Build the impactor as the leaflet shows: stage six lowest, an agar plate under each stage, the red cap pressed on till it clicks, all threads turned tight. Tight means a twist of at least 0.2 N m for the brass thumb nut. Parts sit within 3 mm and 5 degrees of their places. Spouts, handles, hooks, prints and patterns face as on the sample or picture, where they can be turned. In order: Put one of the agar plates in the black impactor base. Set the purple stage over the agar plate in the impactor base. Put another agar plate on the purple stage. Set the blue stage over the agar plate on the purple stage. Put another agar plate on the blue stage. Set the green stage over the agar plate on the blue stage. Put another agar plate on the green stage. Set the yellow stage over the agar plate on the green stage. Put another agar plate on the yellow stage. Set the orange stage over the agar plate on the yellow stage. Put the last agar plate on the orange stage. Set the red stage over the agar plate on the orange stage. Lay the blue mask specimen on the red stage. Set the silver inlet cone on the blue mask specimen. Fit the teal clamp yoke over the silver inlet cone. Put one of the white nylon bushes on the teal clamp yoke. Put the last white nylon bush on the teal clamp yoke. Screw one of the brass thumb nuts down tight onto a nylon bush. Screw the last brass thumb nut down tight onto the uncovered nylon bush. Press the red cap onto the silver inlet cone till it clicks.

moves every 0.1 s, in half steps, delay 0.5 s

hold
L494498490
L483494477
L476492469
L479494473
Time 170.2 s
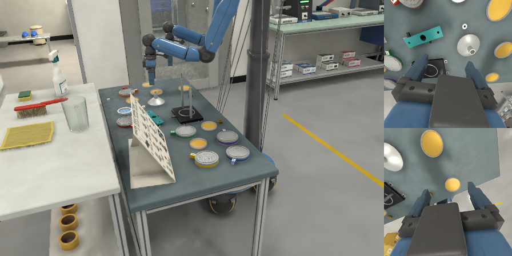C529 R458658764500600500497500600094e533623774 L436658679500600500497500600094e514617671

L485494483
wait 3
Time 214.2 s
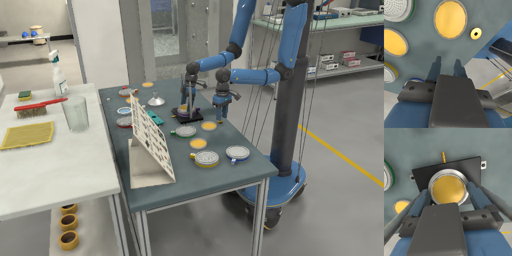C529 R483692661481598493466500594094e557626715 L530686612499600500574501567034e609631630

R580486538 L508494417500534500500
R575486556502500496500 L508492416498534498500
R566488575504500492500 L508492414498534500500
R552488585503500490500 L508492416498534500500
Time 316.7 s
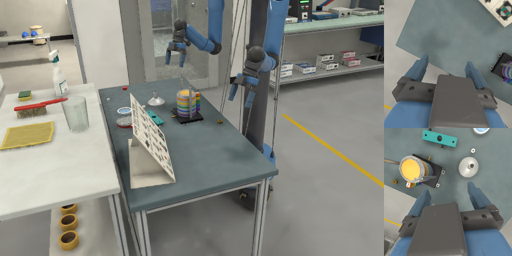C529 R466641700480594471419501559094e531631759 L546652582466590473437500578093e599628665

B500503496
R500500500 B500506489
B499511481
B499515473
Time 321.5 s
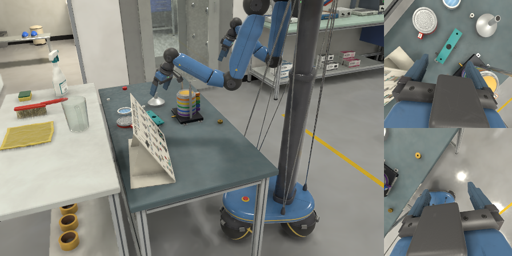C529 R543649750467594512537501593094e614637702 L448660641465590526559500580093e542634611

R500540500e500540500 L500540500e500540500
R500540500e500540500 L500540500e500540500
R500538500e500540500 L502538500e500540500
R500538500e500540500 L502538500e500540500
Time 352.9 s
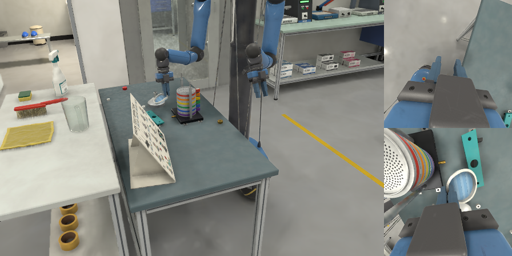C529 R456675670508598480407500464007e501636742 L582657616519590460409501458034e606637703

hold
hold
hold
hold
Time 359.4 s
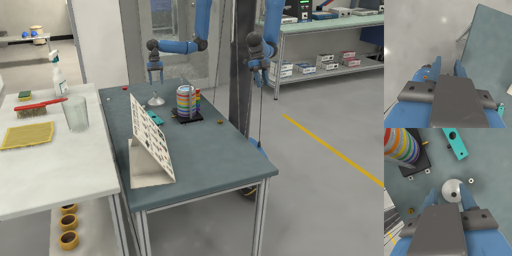C529 R439671699508591460401501483055e508624754 L582644616519590460409501458034e606623704

hold
R500518498500500500496
R500536498
R500542498
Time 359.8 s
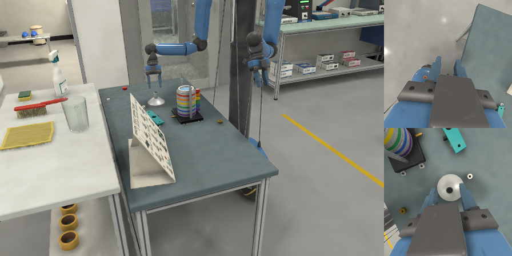C529 R436677703508590457401500483055e507624755 L582644616519590460409501458034e606623704

R500538500500502502496
R500532500500502502496
R502524500500500500496
R500512500498500500496
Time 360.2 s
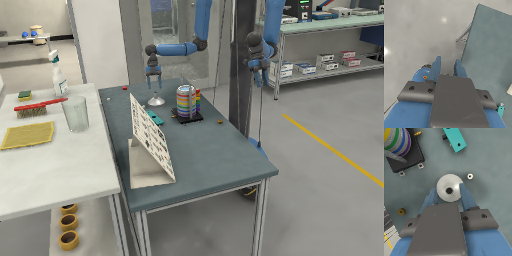C529 R436679703508590457401500483055e507624755 L582644616519590460409501458034e606623704

R500504500500500500496
R500500502500500500496
R500498500500500500496
R500498500500500500496
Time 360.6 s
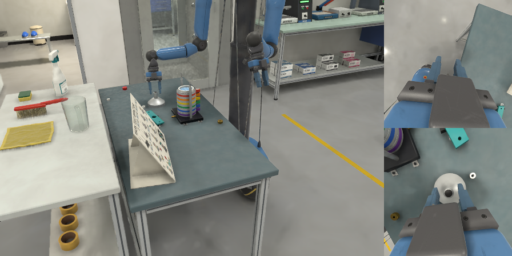C529 R436687703507590457401500484045e507624755 L582644616519590460409501458034e606623704

R500500500500500500496
R500500500500500500496
R500500500500500500496
R500498500500500500496
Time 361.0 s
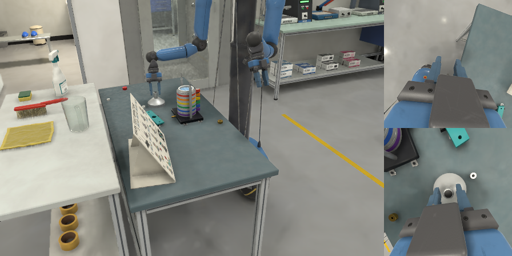C529 R436688703507590457401500484037e507624754 L582644616519590460409501458034e606623704

R500500502500500500496
R500500502500500500496
R502500500500500500496
hold
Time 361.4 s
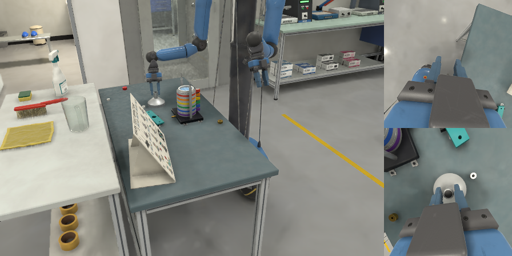C529 R436688703507590457401500484029e507624754 L582644616519590460409501458034e606623704

R500500500500500500496
hold
hold
hold
hold
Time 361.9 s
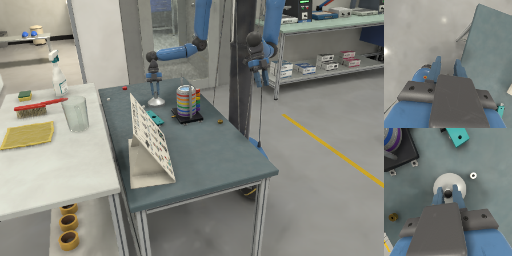C529 R436688703507590457401500484024e507624755 L582644616519590460409501458034e606623704

hold
R498500500
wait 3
R500474500500502500500
R502446496500506500500
R509424478500512500500
R518412457500518500500
R523410443500518500500
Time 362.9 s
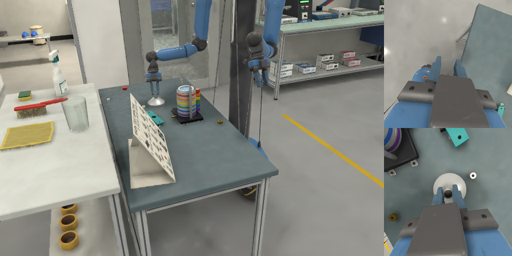C529 R436688703507590457401500484024e506623754 L582644616519590460409501458034e606623704

R527416437498514500500
R531420432498512500500
R531422430498512500500
R535424430498512500500
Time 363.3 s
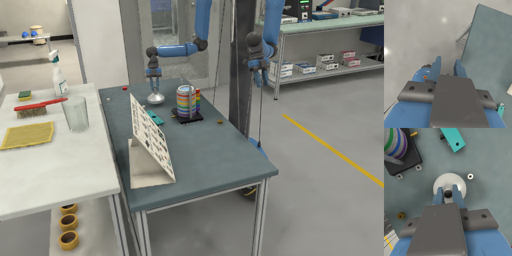C529 R437678701505590457401500489024e509624755 L582644616519590460409501458034e606623704

R539426430500512500500
R545430430500512500500
R553436431498512500500
R565448435498512500500
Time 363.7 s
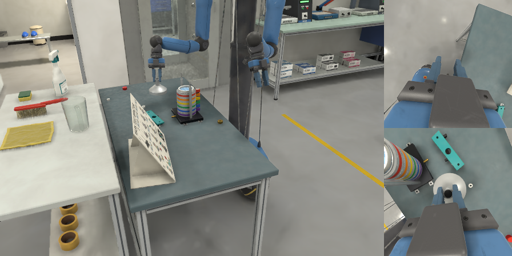C529 R443660687499590457400499501024e509624754 L582644616519590460409501458034e606623704

R575458442498512498500
R582472458498512498500
R587486476500512500500
R582502496500512500500
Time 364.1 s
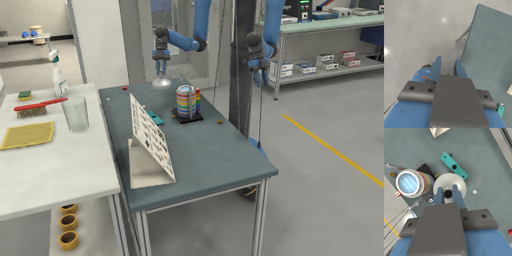C529 R451644672495590457401499510024e505623749 L582644616519590460409501458034e606623704

R573510510500512500500
R549520514500512498500
R526528509498512498500
R510520503500508500500
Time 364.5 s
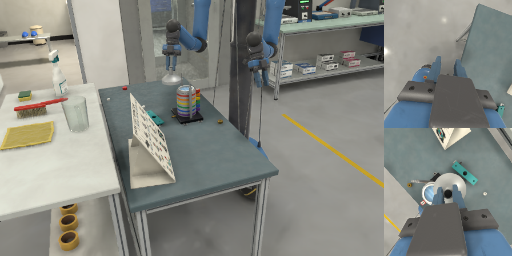C529 R470635658490590458402499521024e507623745 L582645616519590460409501458034e606623704

hold
hold
hold
R502512502498500498500
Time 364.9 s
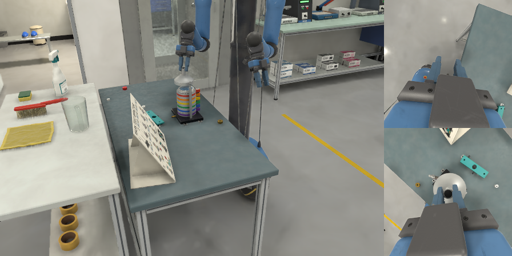C529 R483637660487590459404499529024e511624750 L582644616519590460409501458034e606623704

R502526502
R502526502
R500520502
R500518502
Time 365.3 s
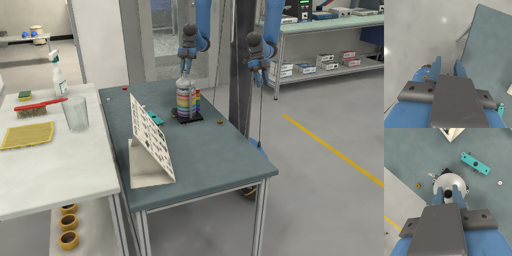C529 R484640660485590459406499533024e512624752 L582645616519590460409501458034e606623704

R500516500
hold
hold
R502498502
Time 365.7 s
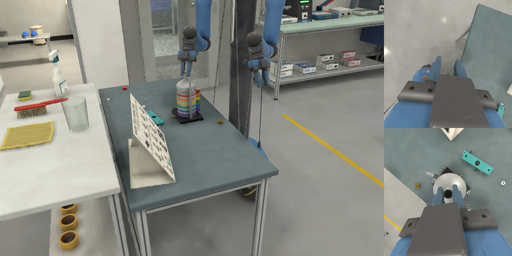C529 R484645660486590458406500533024e512624755 L582644616519590460409501458034e606623704

hold
hold
hold
R500498500
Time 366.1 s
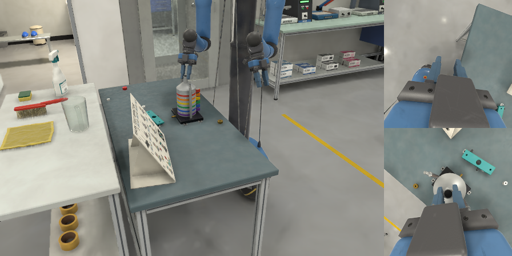C529 R484648660486590458406500533024e513624756 L582645616519590460409501458034e606623704

R498500498500500500516
hold
hold
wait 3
R502476502
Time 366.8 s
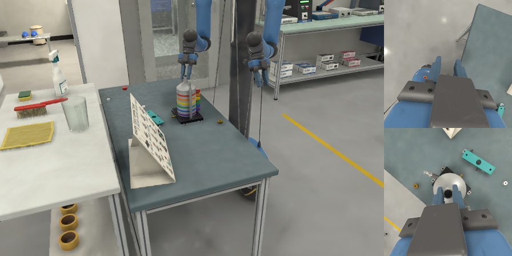C529 R484648660486590459406500533025e512624756 L582644616519590460409501458034e606623704

R500454500500498500500
R489450489500494500500
R475462477500488500524
R458486466500484500500
R446512459500480500500
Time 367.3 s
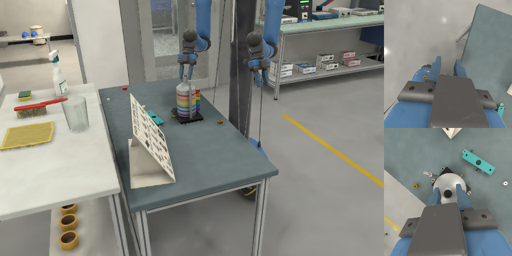C529 R484648660486590459406500533040e512624756 L582645616519590460409501458034e606623704

R438532459500478500500
R434544463500478500500
R432554467500476500500
R433560473500472500500
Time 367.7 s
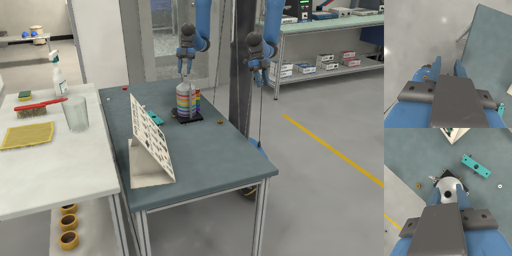C529 R481639657488590458404500528040e510623749 L582644616519590460409501458034e606623704

R435566481500470502500
R439572489498470502500
R442576499498470500500
R444578507500468500500
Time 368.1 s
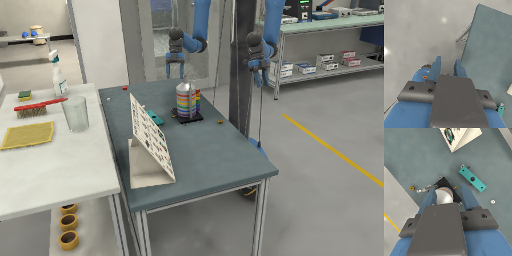C529 R468645648495590456401501512064e504622740 L582645616519590460409501458034e606623704

R451580515500466502500
R457580518500466502500
R465578522500468500500
R473572519500472500500
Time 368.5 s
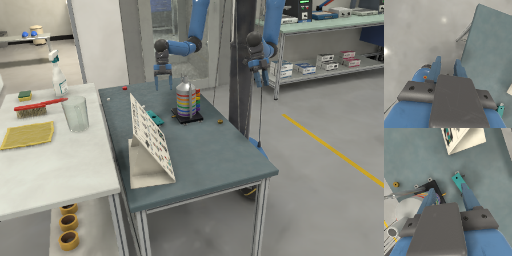C529 R454659644505590456401501490064e497619734 L582644616519590460409501458034e606623704

R483556515500480502500
R492538508500488502500
R498520506
hold
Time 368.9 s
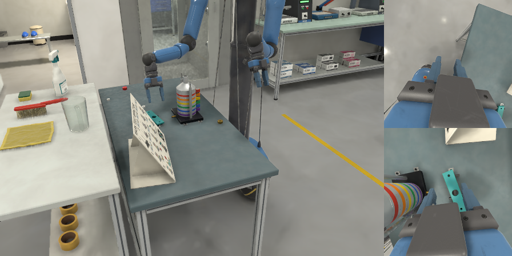C529 R443677646516590459406501465064e487616729 L582644616519590460409501458034e606623704

hold
hold
R500516498500498500496
R500532498500498502500
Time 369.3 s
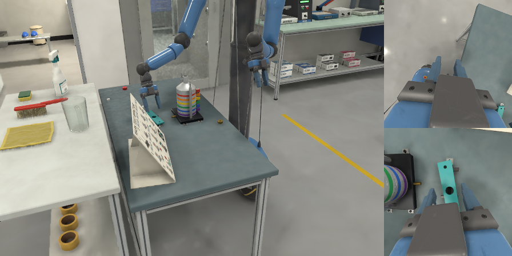C529 R439690649522590462413500450064e480611725 L582644616519590460409501458034e606623704

R500536500
R500534500
R500528500500500500496
R500520500
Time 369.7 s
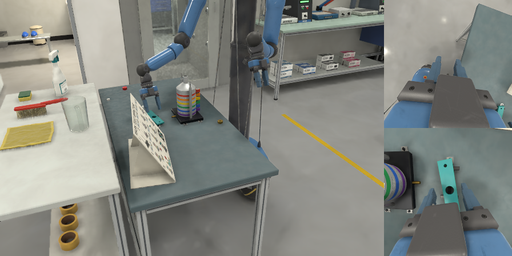C529 R438691650522590462413500450064e479611724 L582644616519590460409501458034e606623704

R500510500502500500497
hold
hold
R502500502500500500496
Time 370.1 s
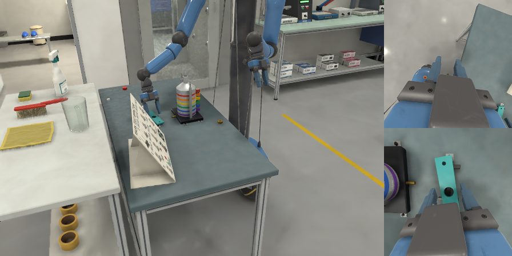C529 R438698649522590462414500449060e476608721 L582644616519590460409501458034e606623704

hold
R500500500500500500496
hold
R500498500500500500496
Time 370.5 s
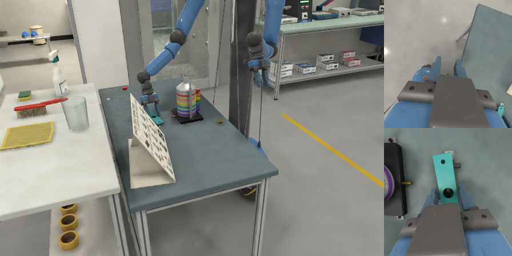C529 R438701649522590463414500449053e474606719 L582644616519590460409501458034e606623704

hold
R500498500500500500496
hold
hold
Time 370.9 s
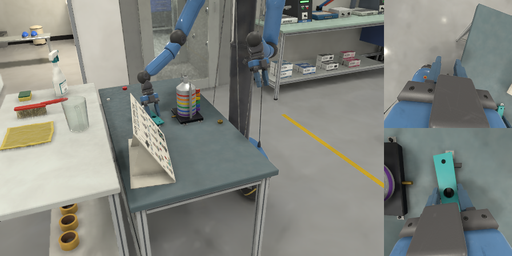C529 R439701649522590463414500449045e474606719 L582644616519590460409501458034e606623704

hold
hold
hold
R500498502
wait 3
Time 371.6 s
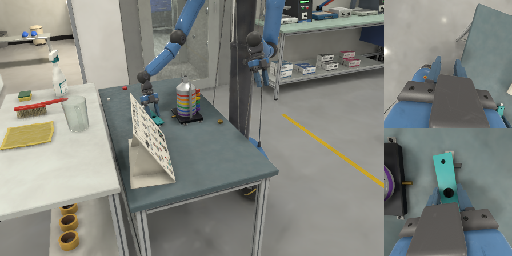C529 R439701649522590463414500449043e474606719 L582644616519590460409501458034e606623704

R500472500
R502444500498502500500
R514424503498504500500
R526412509500506500500
R535406512500506500500
R541404512500504500500
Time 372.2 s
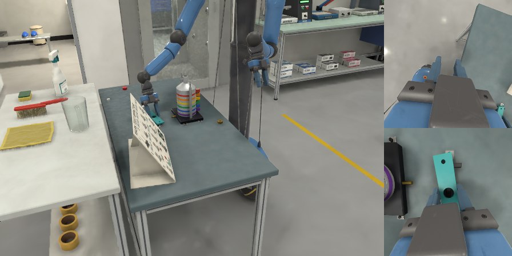C529 R439700649522590463414500449043e476608720 L582644616519590460409501458034e606623704

R547404514500504498500
R549406514500504498500
R553408513500504498500
R557410513500504498500
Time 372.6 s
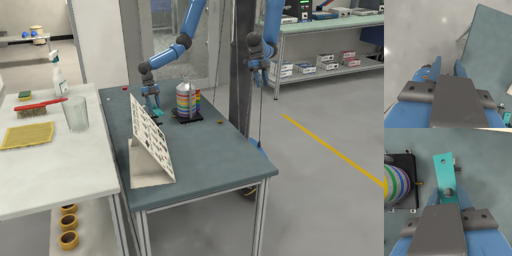C529 R441686650520590462412500452043e484614728 L582645616519590460409501458034e606623704

R565414515500504500500
R569420515500504500500
R571432512500504498500
R571444510500504498500
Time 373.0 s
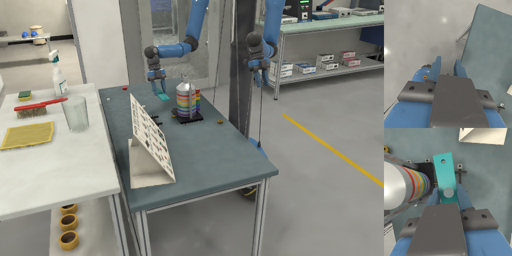C529 R451665654519590461410500455043e493619735 L582645616519590460409501458034e606623704

R575460508500506498500
R574474506498506500500
R558498505498506500500
R536518502500506498500
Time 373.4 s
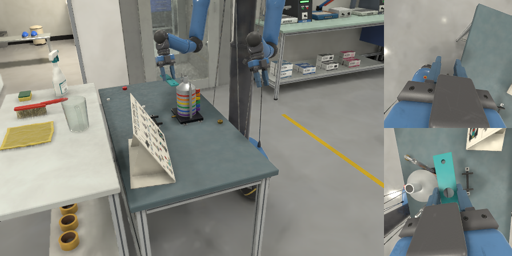C529 R464646657517590461409499459043e500621740 L582644616519590460409501458034e606623704

R516518501500504498500
R504508500500502500500
hold
hold
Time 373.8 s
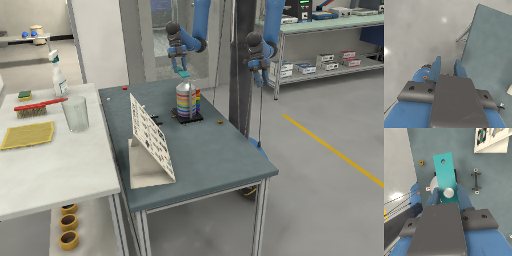C529 R480637659515590460407499463043e506623744 L582645616519590460409501458034e606623704

R498512502
R498526502500502500500
R498530502
R500528502
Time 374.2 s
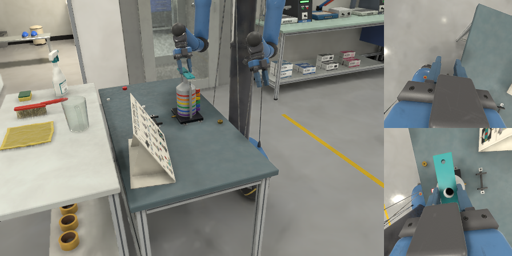C529 R485640660514590459406500466043e508623748 L582644616519590460409501458034e606623704

R500528500
R500528500
R500526500
R500522500
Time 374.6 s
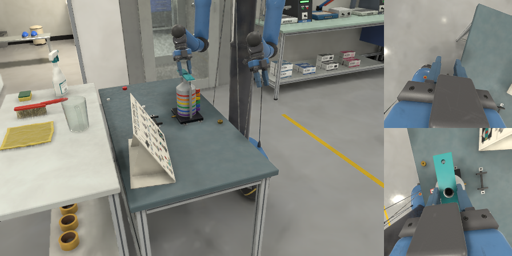C529 R485643660514590459406500467043e509623749 L582645616519590460409501458034e606623704

R500520502
hold
hold
hold
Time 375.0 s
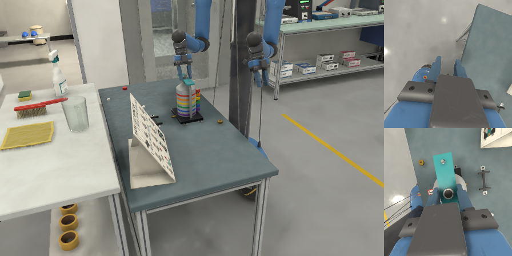C529 R485650660514590459406500467043e510624752 L582644616519590460409501458034e606623704

hold
R500500500498500500514
hold
hold
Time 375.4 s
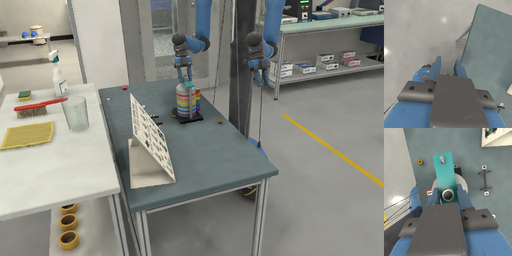C529 R485653660514590460405500467043e511624752 L582645616519590460409501458034e606623704

hold
hold
hold
hold
